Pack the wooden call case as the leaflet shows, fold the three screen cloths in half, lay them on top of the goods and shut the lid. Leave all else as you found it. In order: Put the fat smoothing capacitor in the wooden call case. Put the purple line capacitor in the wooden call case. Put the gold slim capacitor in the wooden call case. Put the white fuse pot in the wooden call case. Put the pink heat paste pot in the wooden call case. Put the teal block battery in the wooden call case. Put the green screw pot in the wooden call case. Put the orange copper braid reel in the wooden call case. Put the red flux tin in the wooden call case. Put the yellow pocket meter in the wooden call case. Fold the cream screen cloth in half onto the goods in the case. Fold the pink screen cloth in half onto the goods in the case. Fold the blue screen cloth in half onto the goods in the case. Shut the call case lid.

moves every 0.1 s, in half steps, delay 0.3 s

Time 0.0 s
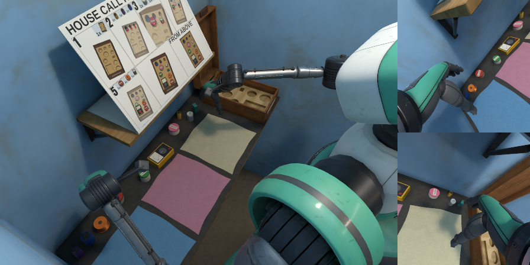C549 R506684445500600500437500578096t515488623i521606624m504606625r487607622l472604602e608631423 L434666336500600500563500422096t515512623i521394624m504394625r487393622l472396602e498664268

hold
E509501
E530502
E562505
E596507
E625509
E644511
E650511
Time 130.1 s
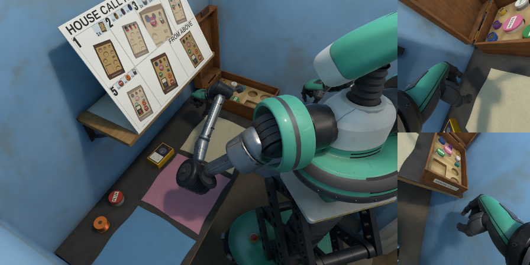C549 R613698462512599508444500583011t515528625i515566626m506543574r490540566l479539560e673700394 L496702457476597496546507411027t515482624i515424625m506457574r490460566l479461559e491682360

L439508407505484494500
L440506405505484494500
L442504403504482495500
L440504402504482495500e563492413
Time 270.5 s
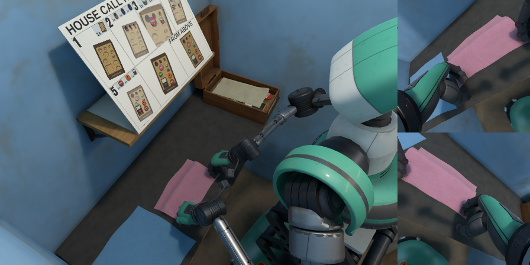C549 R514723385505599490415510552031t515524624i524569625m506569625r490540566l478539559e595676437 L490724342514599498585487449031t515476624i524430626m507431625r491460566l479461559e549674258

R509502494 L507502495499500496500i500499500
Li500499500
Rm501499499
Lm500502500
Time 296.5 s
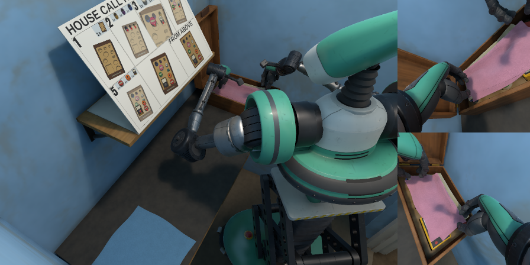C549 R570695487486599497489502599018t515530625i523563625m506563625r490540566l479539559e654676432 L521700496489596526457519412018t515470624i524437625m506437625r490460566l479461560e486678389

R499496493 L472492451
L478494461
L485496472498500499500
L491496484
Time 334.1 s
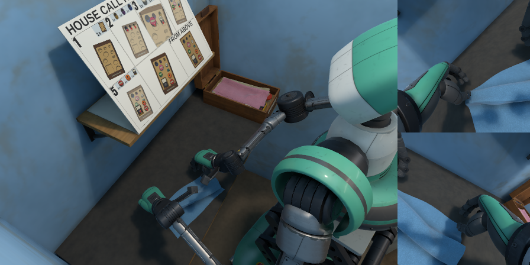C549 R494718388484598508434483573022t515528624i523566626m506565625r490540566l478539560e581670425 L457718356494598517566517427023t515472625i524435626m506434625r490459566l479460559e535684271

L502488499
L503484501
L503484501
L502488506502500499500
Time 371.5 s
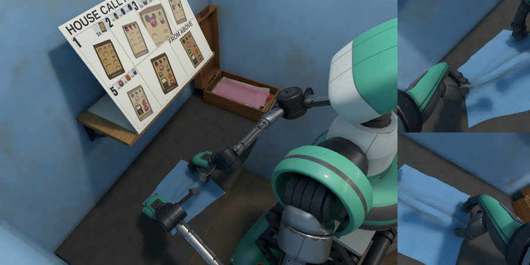C549 R494722386492600497430497571049t515515624i524578625m506579625r490540566l478539560e579667427 L461723351502600509571505430000t514462625i524451625m507450625r490457556l478458551e537685270

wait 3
R500502500
R500504500497500499500
R500504500
hold
hold
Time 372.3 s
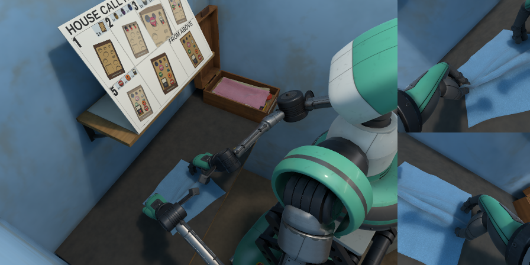C549 R494724386492600497430497571049t515515624i524578625m506579625r490540566l478539560e580670426 L461723351502600509571505430000t514462625i524451625m507450625r490457556l478458551e537685270

Rt500505500i500495500m500495500
Rt500511500i500489500m500489500
Rt500512500i500489500m500488500
Rt500512500i500489500m500488500
Rt500511500i500496501
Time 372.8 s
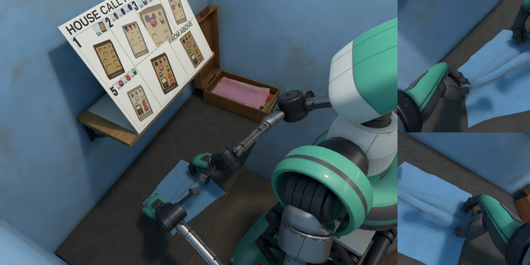C549 R494724386493600495430498571049t515515624i524578625m507579625r490540566l478539560e581670426 L461723351502600509571505430000t514462625i524451625m507450625r490457556l478458551e537685270

Rt500506499i500496500
Rt500506499m500500499
Rt500507498i500496499m499495498r500500499l501500499
Rt501512497i499494499m499492498r500500497l501500497
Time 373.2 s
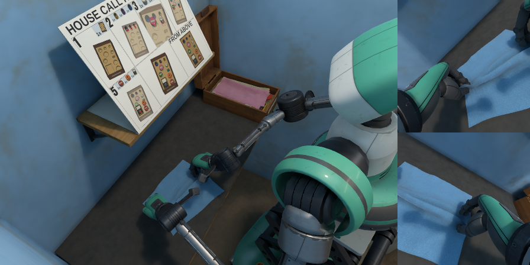C549 R494724386492600496430498571025t515526625i524564625m507568626r490540566l478539560e581670426 L461723351502600509571505430000t514462625i524451625m507450625r490457556l478458551e537685270

Rt501515495i499492498m499490497
Rt501512496m500492498r500500497l501500497
Ri499495498m500494498r500500497l501500497
Rt501505499i499496499m500496499
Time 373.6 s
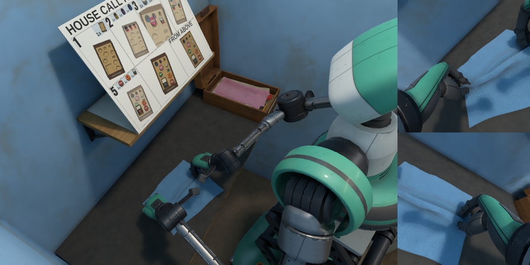C549 R494724386492600496430498571013t515535623i523560625m506565625r490540565l479539559e581670426 L461723351502600509571505430000t514462625i524451625m507450625r490457556l478458551e537685270

Rt500503499i500497499r500500497l500500498
Rt500501500i500499500m500498500r500500497l500500498
Rt500498501m500500501
Rt499497501i500500501m500501501r499501498l500501499
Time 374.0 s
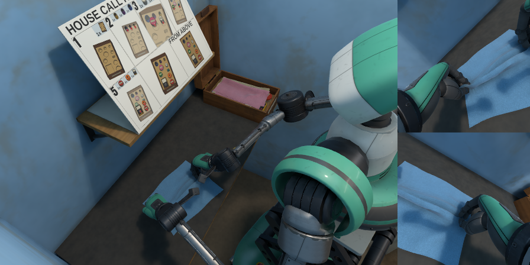C549 R494724386493600495430498571002t516541622i523556624m506560623r491540561l480539555e581670426 L461723351502600509571505430000t514462625i524451625m507450625r490457556l478458551e537685270

Rt499496501r499502500
Rt499496501i500501500m500502501l500501501
Rt500497501i500501500r500501502l500500502
R500498500t500497501r500500503l500500503
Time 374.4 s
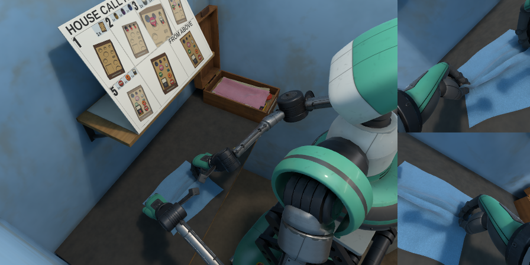C549 R494724386493600495430498571002t516540622i523556624m506558623r491540559l479539553e581670426 L461723351502600509571505430000t514462625i524451625m507450625r490457556l478458551e537685270

Rr500499503
R500496500l501499502
R500494500m500501501r500499502l501499502
Rt500499501
hold
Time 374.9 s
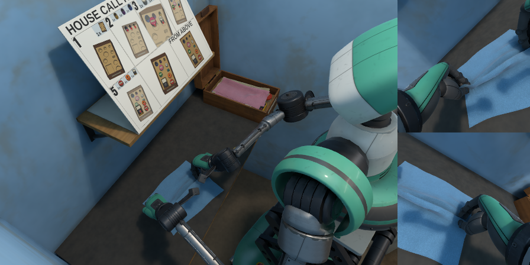C549 R494724386493600495430498571008t515536623i523557625m506560624r490541561l478540556e581670426 L461723351502600509571505430000t514462625i524451625m507450625r490457556l478458551e537685270

Ri501501500r500500501l500500501
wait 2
R500502500t500497500i500502501m500502500r500500501
R500504500t500487501i500513502m500513501l500500501
R500504500t500476501i500525501m500523501r500500502
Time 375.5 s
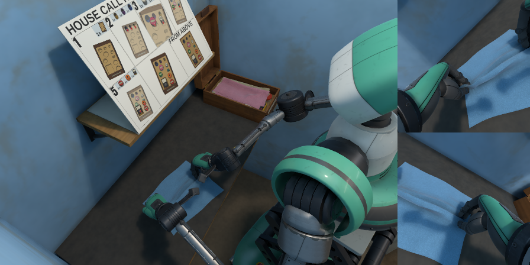C549 R494723386493600495430498571010t515534624i524557625m506561625r490540564l479539558e581670426 L461723351502600509571505430000t514462625i524451625m507450625r490457556l478458551e537685270

Rt500475500i500524500m500524500l500500501
R500504500t500477499i500518499m500521500
Rt500483498m500515499
Rt500488498m500511499
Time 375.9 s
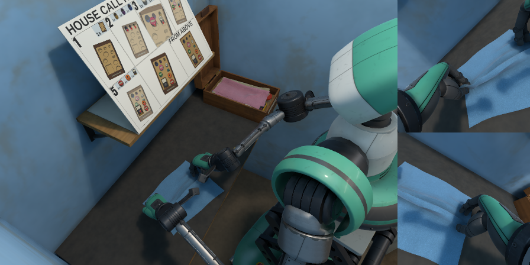C549 R494724386492600495430498571040t515520625i524576627m506575626r490540566l478539559e581670426 L461723351502600509571505430000t514462625i524451625m507450625r490457556l478458551e537685270

Rt500491498m500509499
Rt500498500m500503500
Rt500512501i499497500m500495501r500500499l501500499
Rt500520501i499494500m500490501r500500497l501500497
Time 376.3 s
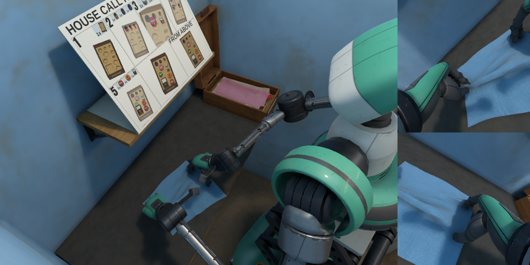C549 R494724386493600495430498571075t515500624i524588626m506592624r490540566l478539559e581670426 L461723351502600509571505430000t514462625i524451625m507450625r490457556l478458551e537685270

Rt501522500i499492500m500489500
Ri500493500m500490500r500500497l501500497
Rt500509499i500495499m500492499r500500497l501501498
Ri500496499m500494500l501501498
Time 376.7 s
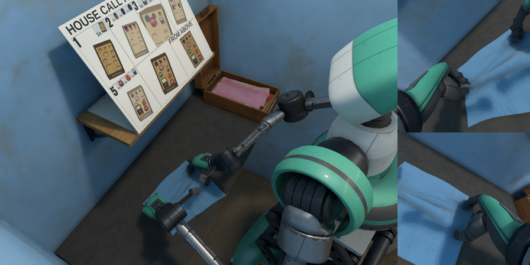C549 R494724386492600496430498571066t515507624i523586626m506590625r490540565l479539558e581670426 L461723351502600509571505430000t514462625i524451625m507450625r490457556l478458551e537685270

Rt499502500i500497500m500494500r500500497l500500498
Rt499500500l500500498
Rr500501499l499501499
Ri500499500l500501501
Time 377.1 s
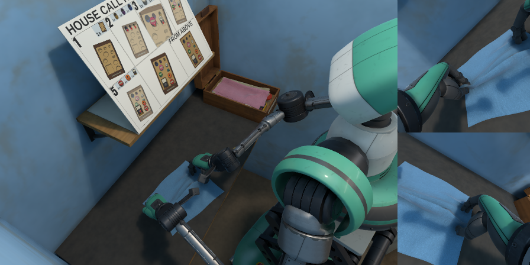C549 R494724386493600495430498571044t516520624i523577625m506580624r490540561l479540555e581670426 L461723351502600509571505430000t514462625i524451625m507450625r490457556l478458551e537685270

Rr500501502l500500502
Rt500499501l500499503
Rr500500503
R501502497499500498500
Ri500499500l501500501
R502502499m500498501r500500501l501500501
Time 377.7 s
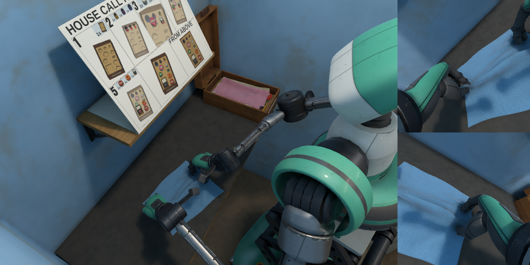C549 R493724386492600496430498571042t516520624i523576625m507578625r490541561l478540556e581670426 L461723351502600509571505430000t514462625i524451625m507450625r490457556l478458551e537685270

hold
Rt500501500i500498500m500497500r500499501l500500501
R502496499t500507499i500495500m499494499
R502486499t500513497i500493499m499491498r499500498l500500498
R496476502t501516496i500491498m500490498
R493474505501498502500t501513497i500492499m500492499r500500497
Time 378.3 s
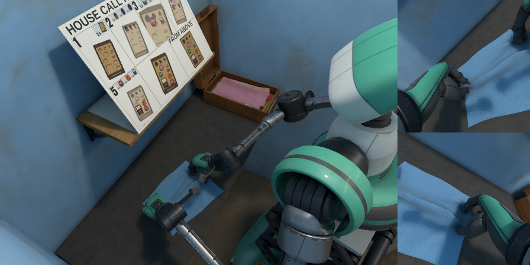C549 R494724386493600496430498571041t516520625i523575625m507577625r491541563l479539557e580670426 L461723351502600509571505430000t514462625i524451625m507450625r490457556l478458551e537685270

R486474512503496503500t501508498i500494499m500494499r500500497l501501498
R484480515504496505500t499488503i501505501m500504502r500500502l500500502
R489490511
Rl500500502
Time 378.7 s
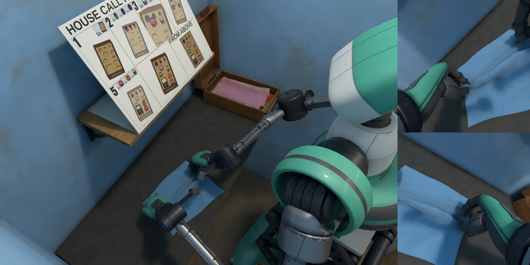C549 R493720386493600496430498571014t516536621i523565624m506566623r490540562l479540556e580669426 L461723351502600509571505430000t514462625i524451625m507450625r490457556l478458551e537685270

Ri500502501r500500502l500500502
Rr500500502
R495498504r500500502
R490494508503498501500l501500501
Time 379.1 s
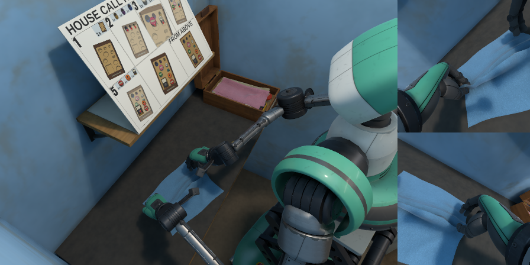C549 R491717388491600497428495570029t515526624i524569625m506569625r490540563l478540557e580667427 L461723351502600509571505430000t514462625i524451625m507450625r490457556l478458551e537685270

R482494518504496505500r500500501
R474494526505494507500
R466498533507492508500
R462502535508492510500
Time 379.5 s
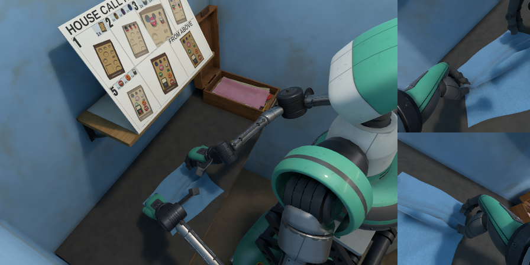C549 R490717389490600498428495569031t515524624i524570626m506570625r490540566l478540559e580667427 L461723351502600509571505430000t514462625i524451625m507450625r490457556l478458551e537685270

R460510535508492510500
R462514535508492510500
R469518530507492508500e496494500
R477520522505494507500
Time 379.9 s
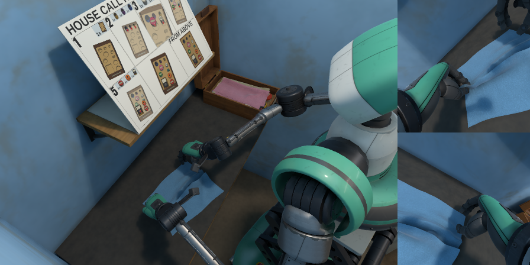C549 R482717397484599503425486565031t515524624i524570626m506570625r490540566l479540559e579665428 L461723351502600509571505430000t514462625i524451625m507450625r490457556l478458551e537685270

R484520515
R492518507501498502500
R499512503
R500506500
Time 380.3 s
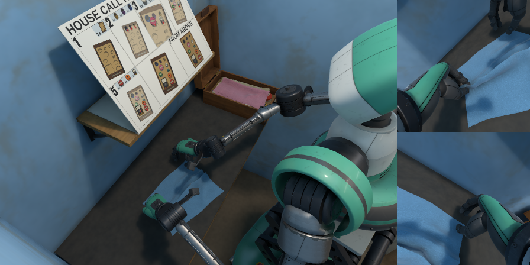C549 R476721403480598506423480560031t515524624i524570626m506570625r490540566l479540559e578665428 L461723351502600509571505430000t514462625i524451625m507450625r490457556l478458551e537685270

R500504500
hold
Rt500500501
hold
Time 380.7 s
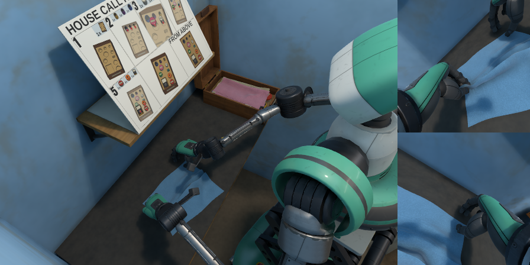C549 R475723403479598506422479560030t515524624i524570626m506570625r490540566l479540559e578665427 L462723350502600509571505430000t514462625i524451625m507450625r490457556l478458551e537685270

hold
R499504503
R495504504
R489504505500498500500
R483506505501494502500t501500500
R477506507501494502500
R473508509502494499500t504505499
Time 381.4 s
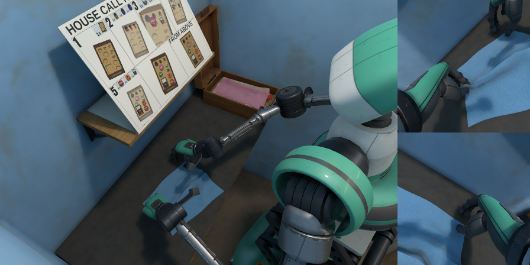C549 R474722403479598506422480559032t514523625i524570626m506570625r490540566l479540559e578665427 L462723350502600509571505430000t514462625i524451625m507450625r490457556l478458551e537685270

R468508506500492500500t504508499
R466508507501490502500t505510499
R465508505501490502500t504509499
R467506505501492502500t504508499
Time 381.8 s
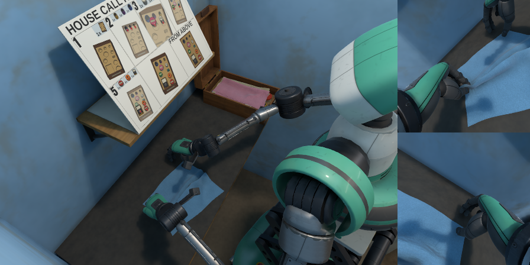C549 R470722404480598505419480555037t512518625i524570626m506570625r490540566l479540559e577664425 L462723350502600509571505430000t514462625i524451625m507450625r490457556l478458551e537685270

R469506504501492502500
R471504503501492502500t502505499
R477504501501494502500
R483504500501496502500t500503500
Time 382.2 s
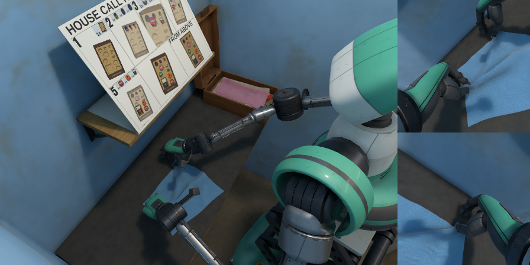C549 R464723404479598503416480550030t516525624i524570626m506570625r490540566l479540559e574663421 L462723350502600509571505430000t514462625i524451625m507450625r490457556l478458551e537685270

R489502500
Rt500501500
R498504501501500502500
R498504501t500501500
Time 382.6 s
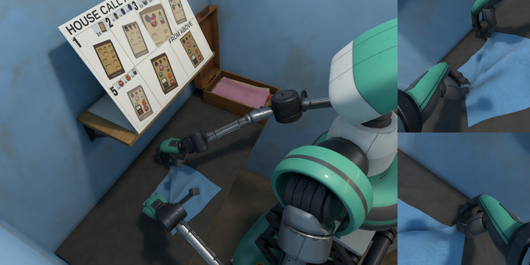C549 R460723404479598502413480546028t517527624i524570626m506570625r490540566l479540559e571661417 L462723350502600509571505430000t514462625i524451625m507450625r490457556l478458551e537685270

Rt500501500
R498500501t499495500i500505500m500505500
R498494501t499494500
R502486499t499493500
R509478496500502500500
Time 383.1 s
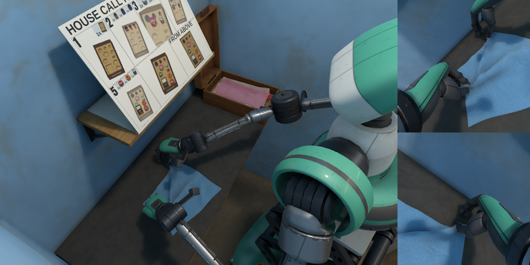C549 R459723404478598502413479545029t516526624i524570626m506570625r490540566l479540559e571661417 L462723350502600509571505430000t514462625i524451625m507450625r490457556l478458551e537685270

R518476491497504499500t500498500e506490526
R526478485494506496500
R539484478493506494500
R551492471493510492500
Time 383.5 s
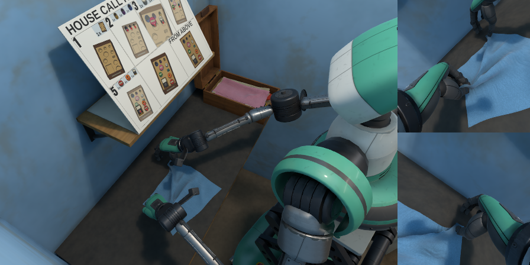C549 R460720404478598503414479546040t515519624i524574626m506574625r490540566l479540559e571661418 L461723351502600509571505430000t514462625i524451625m507450625r490457556l478458551e537685270

R557498466490512491500
R563502464490512491500
R561510464490512491500
R557516466490512491500e517516510
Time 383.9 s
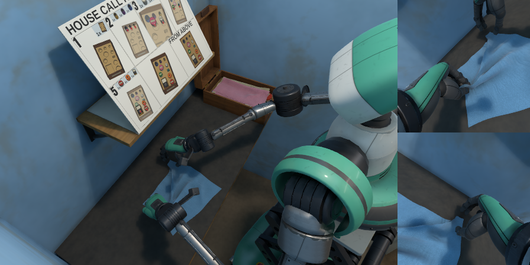C549 R467717400481598500416484551041t515519624i524574626m506575625r490540566l479540559e574661425 L461723351502600509571505430000t514462625i524451625m507450625r490457556l478458551e537684270

R547518472491510493500
R537518479493506494500
R521514487496504495500
hold
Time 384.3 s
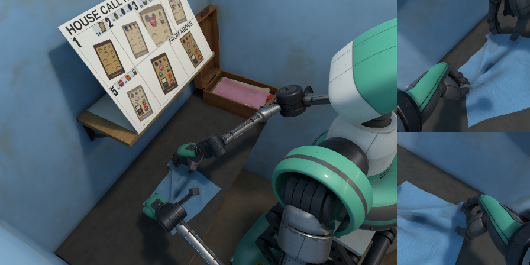C549 R480719393486599494420493559041t515519624i524574626m506575625r490540566l479540559e579665428 L461723351502600509571505430000t514462625i524451625m507450625r490457556l478458551e537684270

hold
hold
R502502499501498497500
R504504498504498494500
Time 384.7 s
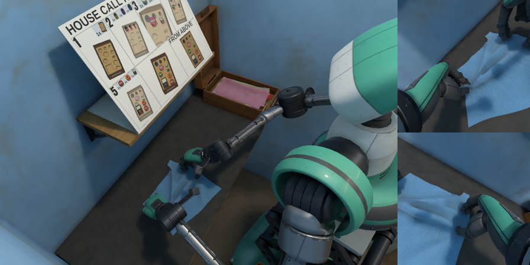C549 R485721389489599491422497562041t515519624i524574626m506575625r490540566l479540559e580667428 L461723351502600509571505430000t514462625i524451625m507450625r490457556l478458551e537684270

R506508498504498494500
R506510498505498496500
R504510498503498497500
R501508497
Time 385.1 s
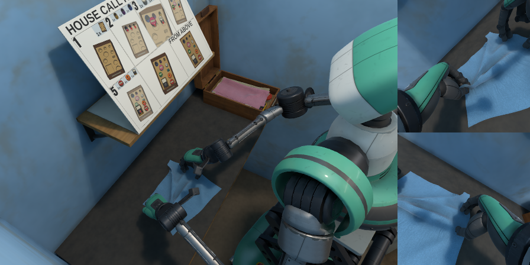C549 R485722389490599491421498562041t515519624i524574626m506575625r490540566l479540559e580667428 L461723351502600509571505430000t514462625i524451625m507450625r490457556l478458551e537684270

R499504498
hold
hold
R502504499501500502500t500501501
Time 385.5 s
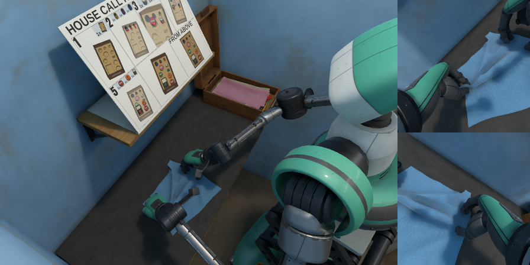C549 R486724389493600494421498561041t515519624i524574626m506574625r490540566l479540559e579667427 L461723351502600509571505430000t514462625i524451625m507450625r490457556l478458551e537684270

R502504499503500503500
R502504499503500503500t500501500
hold
hold
hold
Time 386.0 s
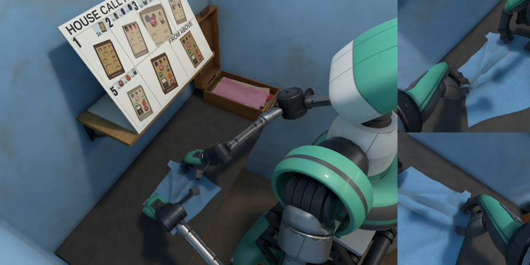C549 R486724389492600495421497561040t515519625i524574626m506575625r490540566l479540559e579667427 L462723351502600509571505430000t514462625i524451625m507450625r490457556l478458551e537684270

R500508500t500503500i500496500m500497500
R498510501501502502500t500508500i500494500m500492500
Rt500510500i500494500m500495500
R499512503t501500500i500494500m500495500
Rt502503500i500498500m500499500
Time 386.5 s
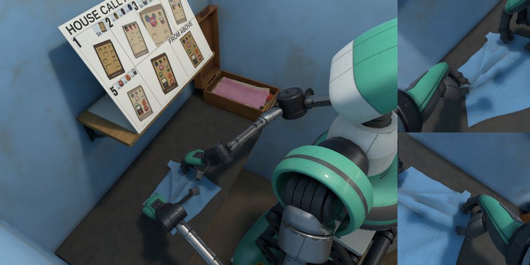C549 R486724389492600496420496560039t515520624i524574626m506574625r490540566l479540559e579667427 L462723350502600509571505430000t514462625i524451625m507450625r490457556l478458551e537684270

Rt502510498i499496499m500496499r500500499l500500499
Rt503517497i499494498m500494498r500500497l500500497
Rt503521495i499492497m500493497
Ri499494498m500495498r500500497
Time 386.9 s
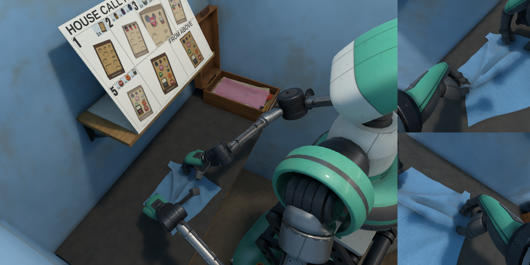C549 R486724389491600495421496561032t513520624i524567626m506567625r490540566l479540559e579667426 L462723350502600509571505430000t514462625i524451625m507450625r490457556l478458551e537684270

Rt502516496m500496499r500500497l501501498
Ri500498500l501501498
Rt501505499i500498500m500498500r500500497l501501498
Ri500498500l500500498
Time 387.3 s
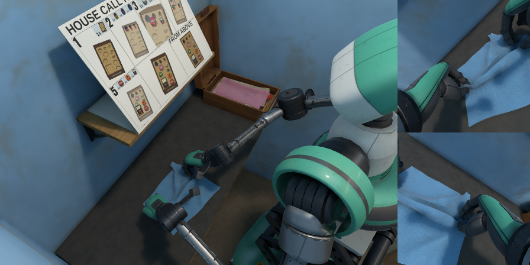C549 R487724388492600495421496561015t515531623i523560623m506561623r490540563l479540557e580668426 L462723350502600509571505430000t514462625i524451625m507450625r490457556l478458551e537684270

Ri500497500m500498500r500501497l500500498
Rt501505499m500497500l500500498
Rt501506499i500497500m500496500r500501498l500501498
R501504502t501507499i500496500r500501498
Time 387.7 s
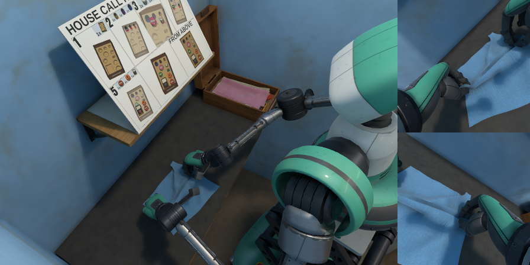C549 R486725389491599496421495561003t516539621i523557623m506558622r490540560l479541554e580668426 L462723350502600509571505430000t514462625i524451625m507450625r490457556l478458551e537684270

Rt501508498i499496499m499495499l500501499
R501504502i499495499m499494499r499501499
Rt501509497r499501499
R503504501
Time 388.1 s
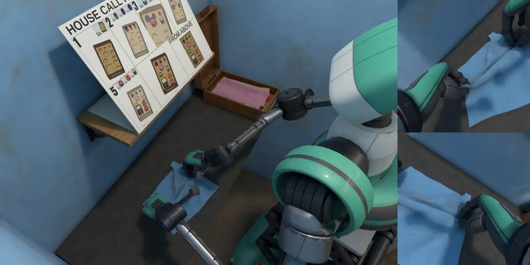C549 R486724389491599496421495561002t516539622i523556624m506557623r490541557l478541552e580668426 L462723350502600509571505430000t514462625i524451625m507450625r490457556l478458551e537684270

R503504501t501509497i500495498m500494498
Rt501509497r500501500
Rm500494498
R502502499
Rt500510497
R500502500m499493498
hold
R500502500t500510496i498494498
Rt501511496m500493497
hold
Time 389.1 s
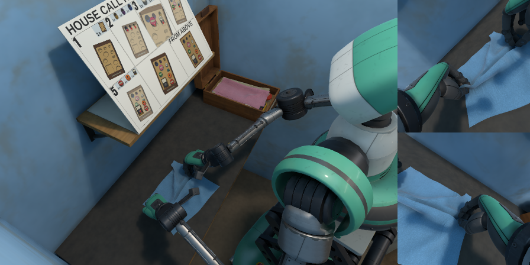C549 R486724389491599496421495561000t516540622i524554624m506556625r490543556l478542551e580668427 L462723350502600509571505430000t514462625i524451625m507450625r490457556l478458551e537684270

R502500499t501511496
Ri499494498
hold
Ri499493498
Rt501512496m500493497
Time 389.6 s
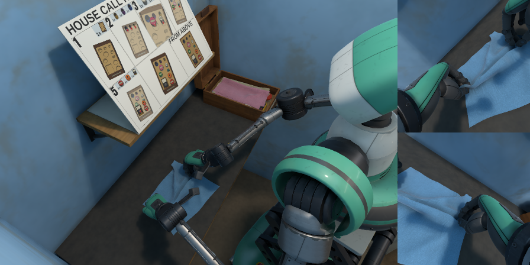C549 R486724389491599496421495561000t516540623i523554624m506555625r490543556l478542551e580667426 L462723351502600509571505430000t514462625i524451625m507450625r490457556l478458551e537684270

hold
R500500500
R500498500i499492497
R500496500t500513495
R500494500
R500492500
R500490500m499493497
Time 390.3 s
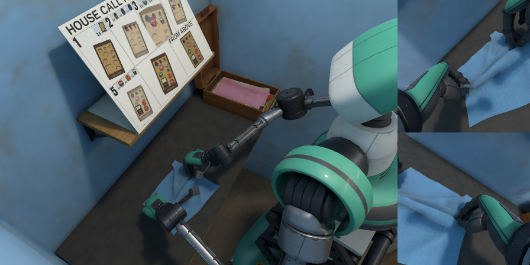C549 R486723389491600496421495561000t516540623i524554625m507554625r490543556l478542551e580667427 L461723350502600509571505430000t514462625i524451625m507450625r490457556l478458551e537684270

R500490500
R500490500
hold
R500496500
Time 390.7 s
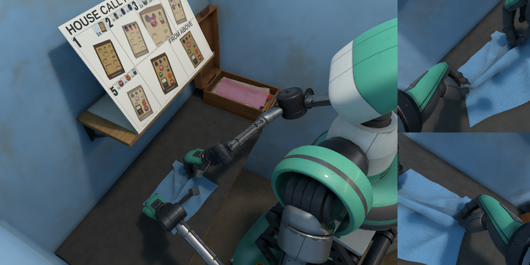C549 R486722389491599496421495561000t516541623i523550624m507553624r490543556l478542551e579667427 L461723350502600509571505430000t514462625i524451625m507450625r490457556l478458551e537684270

hold
R500498500
hold
hold
hold
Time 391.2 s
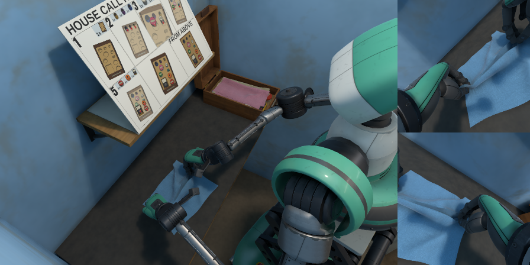C549 R486721389491600496421495561000t516541623i523550624m506553624r490543556l478542551e579667427 L461723351502600509571505430000t514462625i524451625m507450625r490457556l478458551e537684270

R501494502
R502488504e497490510
R502486504
R502490506
R503492503
R503494503
